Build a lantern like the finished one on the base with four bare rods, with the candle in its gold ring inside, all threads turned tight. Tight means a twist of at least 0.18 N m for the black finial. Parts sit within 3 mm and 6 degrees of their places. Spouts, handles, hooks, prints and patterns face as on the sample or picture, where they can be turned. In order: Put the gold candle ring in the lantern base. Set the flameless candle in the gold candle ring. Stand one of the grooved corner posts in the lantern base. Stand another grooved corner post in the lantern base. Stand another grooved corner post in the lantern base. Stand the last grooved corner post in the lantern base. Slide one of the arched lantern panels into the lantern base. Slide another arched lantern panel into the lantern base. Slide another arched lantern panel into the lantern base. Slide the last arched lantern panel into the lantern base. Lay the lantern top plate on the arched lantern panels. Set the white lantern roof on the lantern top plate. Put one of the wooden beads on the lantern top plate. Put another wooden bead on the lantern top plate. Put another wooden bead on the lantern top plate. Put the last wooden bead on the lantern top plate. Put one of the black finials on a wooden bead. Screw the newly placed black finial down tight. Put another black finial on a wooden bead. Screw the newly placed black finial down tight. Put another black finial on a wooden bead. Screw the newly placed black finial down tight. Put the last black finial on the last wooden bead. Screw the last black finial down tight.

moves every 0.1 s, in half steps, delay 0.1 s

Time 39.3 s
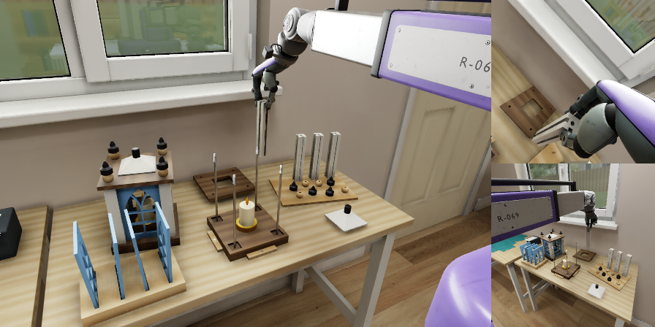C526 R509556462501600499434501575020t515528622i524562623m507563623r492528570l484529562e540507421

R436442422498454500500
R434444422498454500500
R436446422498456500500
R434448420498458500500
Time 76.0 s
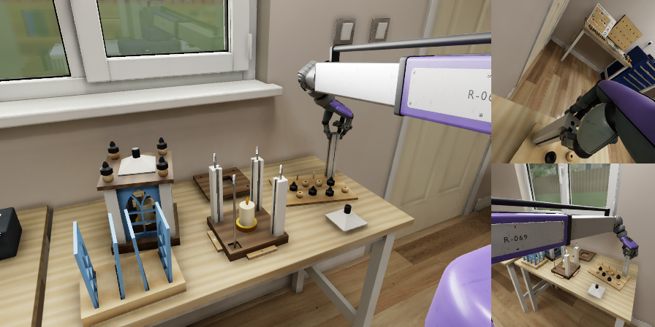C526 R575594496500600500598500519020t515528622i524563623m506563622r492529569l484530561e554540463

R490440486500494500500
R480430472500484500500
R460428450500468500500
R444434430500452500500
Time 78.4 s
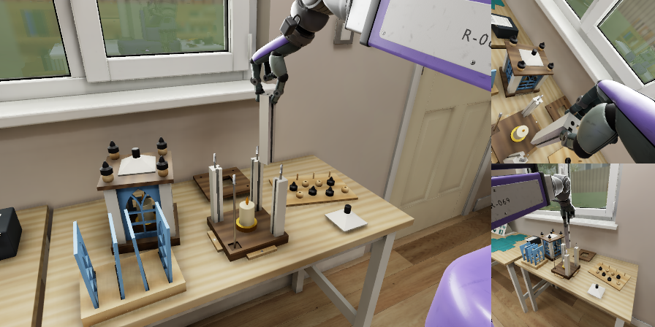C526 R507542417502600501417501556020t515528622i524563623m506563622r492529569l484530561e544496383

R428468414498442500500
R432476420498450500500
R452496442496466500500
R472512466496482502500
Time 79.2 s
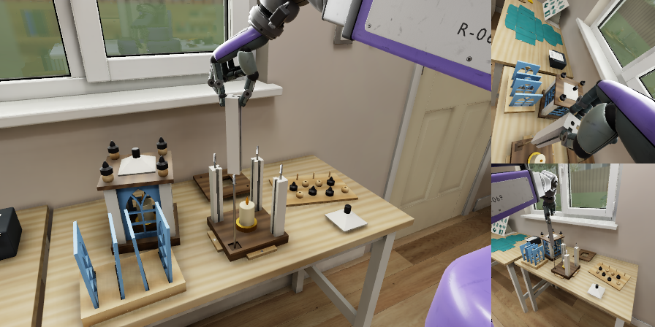C526 R493540401502600501403502522020t515528622i524563623m506563622r492529569l484530561e535494378

hold
hold
R504498500
hold
R504498500
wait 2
R500502496
R500506494
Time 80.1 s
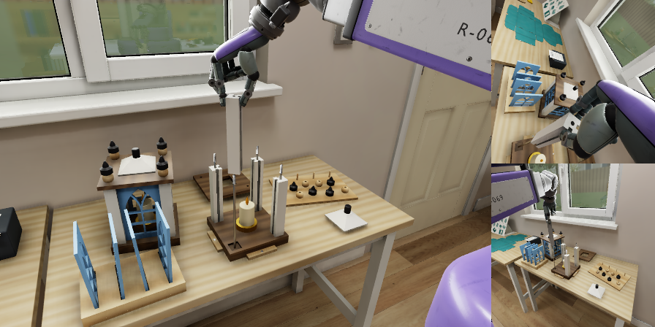C526 R493540401502600501403502522020t515528622i524563623m506563622r492529569l484530561e535494378

R500508494
R500508496
R502508498
R502508500
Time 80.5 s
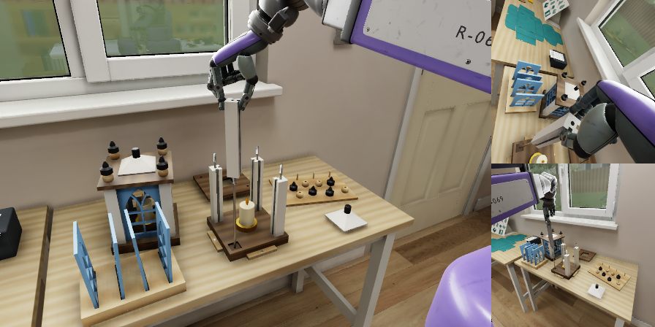C526 R492542400502600501403502522020t515528622i524563623m506563622r492529569l484530561e534496377

hold
hold
hold
R506514502498500502500
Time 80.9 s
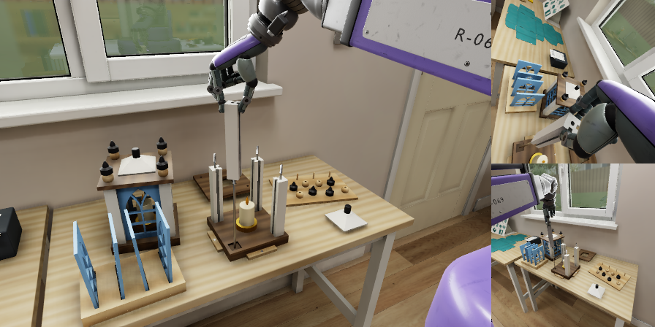C526 R492543400502600501403502522020t515528622i524563623m506563622r492529569l484530561e534497377

R506532506496498502500
R506554506496488502500
R504570504498474500500
R504586500498458500500
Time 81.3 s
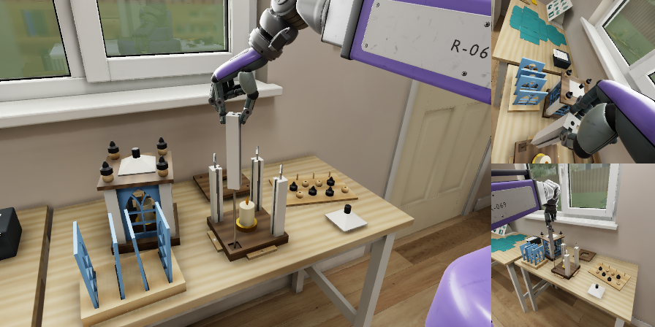C526 R493551401501600499401501517020t515528622i524563623m506563622r492529569l484530561e535502380

R504594498500448500500
R502598498500442502500
R502598498500440500500
R504596498500444500500
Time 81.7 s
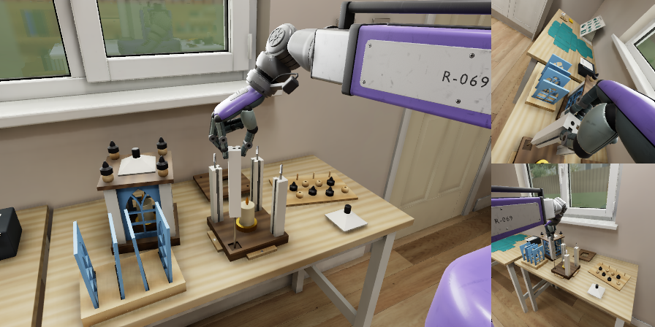C526 R493572400501600499403501476020t515528622i524563623m506563622r492529569l484530561e533521390

R504590498500450500500
R502572498500468500500
R502554500
R502534500
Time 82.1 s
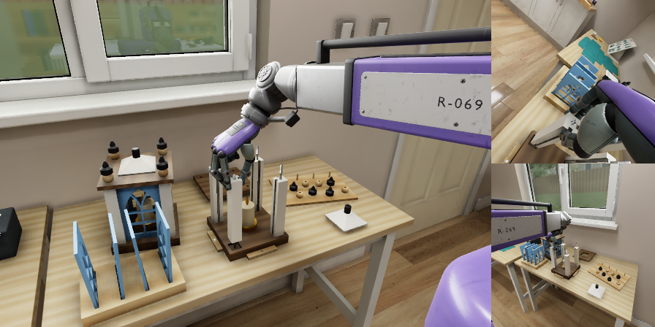C526 R493588400502600499411501454020t515528622i524563623m506563622r492529569l484530561e529534396

R502522500
R502516500
R502514498
hold
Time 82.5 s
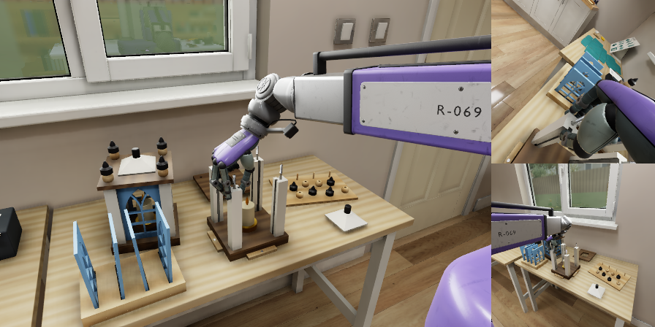C526 R493592400502600499411501454020t515528622i524563623m506563622r492529569l484530561e529537396

hold
R504500500
hold
hold
R502498500t501510497i499495499m500495498r500500499l500500501
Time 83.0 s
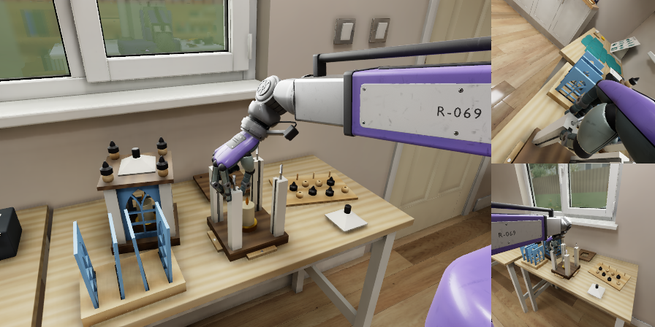C526 R493593400502600499411501454022t515526622i523563623m506563622r492529570l483530561e529537396

Rt500499500i500499500m500499500r500500501l500500501
Ri500501500m500501500r500500499l501500500
R502496500m500501500r500500499l501500500
Rt500500499i500501500m500501500r500500499
R502494500t500499500i500501500m500501500
R502482498t500496500i500506500m500505500r499500500l500500501
R502466498t500495500i500508500m500507500r500501503l500500503
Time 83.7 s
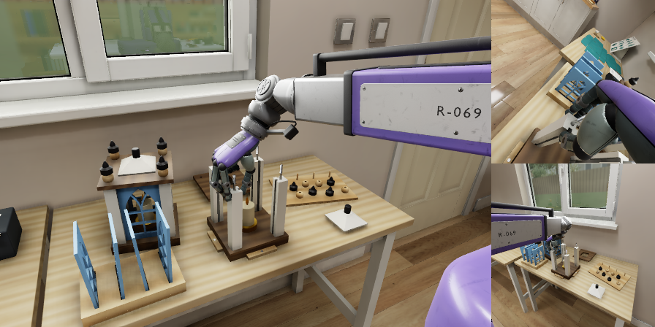C526 R493592400502600499411501454026t515525622i524565623m506565623r492529570l484530561e529536396

R502442500t500497500r499502505l499502506
R498424498t500501500r500502505l500501505
R476418486
R446428472r500501503l500501502
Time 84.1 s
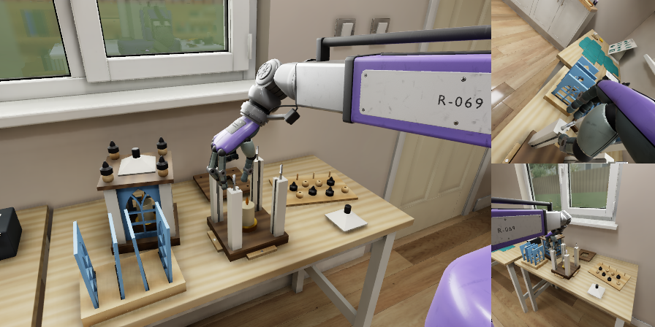C526 R492580400502600500411502455035t515522622i524572623m506571623r492530575l483531566e528525395

R418454460l500501503
R402482452500500500500
R394500448l500501503
R394510448502502500500
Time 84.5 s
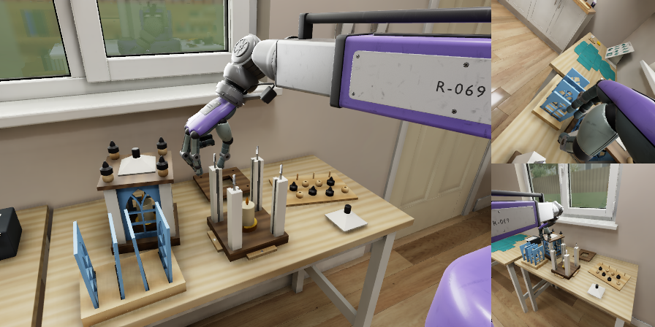C526 R476573392503600500411502454034t515523622i524573623m506571623r492531578l483531569e512521388

R394516448502502498500
R394520448
R394524448502500500500
R394528448
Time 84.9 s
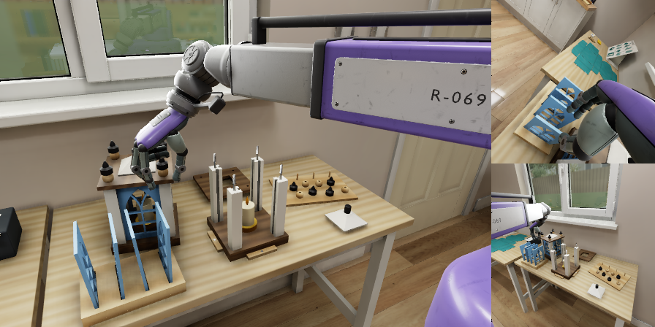C526 R457575383505600501411504455034t515523622i524573623m506571623r492531578l482532570e497523382

R396532448502500500500
R398534450
R404538454
R414538458
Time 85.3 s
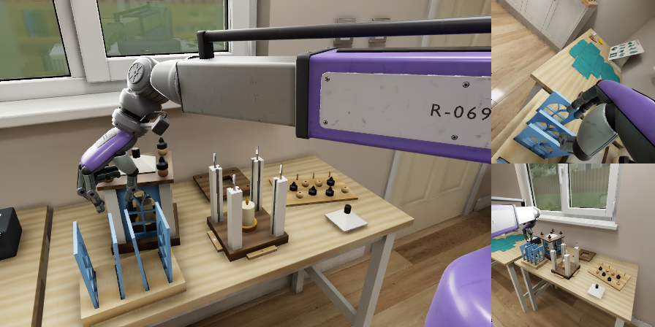C526 R433582372506600502411506455034t515523622i524573623m506572623r492531578l482532570e473529373

R436538468
R460532480
R482520490502500500500i500499500
hold
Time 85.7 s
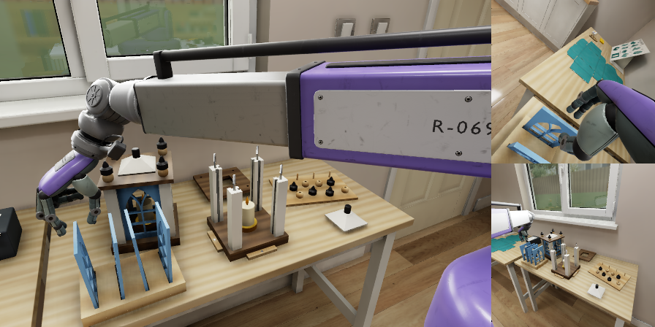C526 R422589366505600502411506455034t515523622i524573623m506572623r492531578l482532570e464534369

hold
hold
R502502500t500503500i500495500m500497500
R502506500t500504500i500494500m500496500
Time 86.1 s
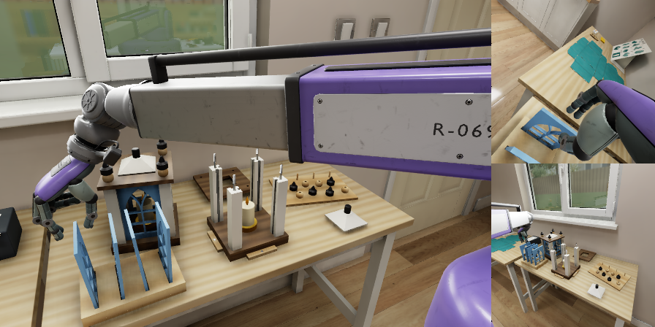C526 R421590366506600503411506455032t515524622i524570623m506571623r492531578l482532570e464535369

Rt500504500m500496500
Rt500504500m500497500
R502498500t500501500i500498500m500499500
Rt501507498i500495499m500496499r500499497l500500499
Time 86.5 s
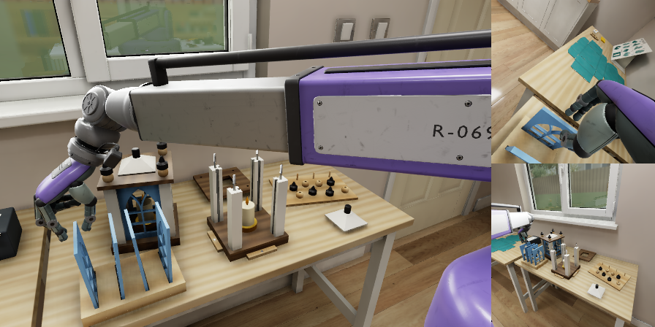C526 R421591366506600503411506455023t515528622i524566623m506567623r492531578l482532570e464536369

Rt500501500i500500499m500499500r500500499l500501501
R502506500t500503501i500498500m500496501
R502520500i500498500r500500501
R502528500t499504500m500495500l500500501
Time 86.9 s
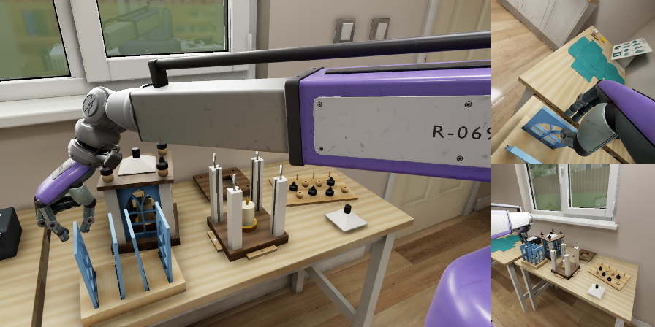C526 R421592366506600503411506455018t516531622i524563623m506564623r492532578l482532570e463536369

R502524500t499505500i500496500m500494500
R502514500t500505500i500496499m500494500
Rt500504500i500496499m500495500
Rt500504500i500497499m500494500
